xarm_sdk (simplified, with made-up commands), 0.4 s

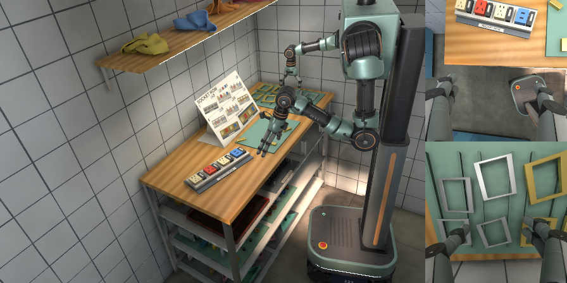R 381 -565 84, 1 0 -100, 94 -33 1, 90, tips 0 -54 146, 12 53 147, -12 53 147. L 385 247 217, 29 0 -96, -35 -93 -11, 126, tips 0 75 145, 12 -74 147, -12 -74 147. Base. Camera 183 1331 1011, 32 -76 -56, -95 -29 -15
right.set_servo_cartesian([381.0, -565.5, 83.8, 179.6, -0.3, 70.9])
right.set_gripper_position(609)
right.move_thumb(0.0, -54.3, 146.0)
right.move_index(11.5, 53.2, 146.6)
right.move_middle(-11.5, 53.1, 146.7)
left.set_servo_cartesian([384.6, 247.5, 216.7, -173.5, -15.9, -22.3])
left.set_gripper_position(850)
left.move_thumb(0.0, 75.1, 145.4)
left.move_index(11.5, -74.1, 146.5)
left.move_middle(-11.5, -74.1, 146.5)
base.move(0.0, 0.0, 0.0)

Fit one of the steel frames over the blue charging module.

right.set_servo_cartesian([362.4, -611.5, 54.6, 179.4, 0.0, 72.7])
right.set_gripper_position(612)
right.move_thumb(0.0, -54.5, 146.0)
right.move_index(11.5, 53.5, 146.6)
right.move_middle(-11.5, 53.4, 146.7)
left.set_servo_cartesian([384.6, 247.3, 216.7, -173.6, -15.9, -22.3])
base.move(0.0, 0.1, 0.0)
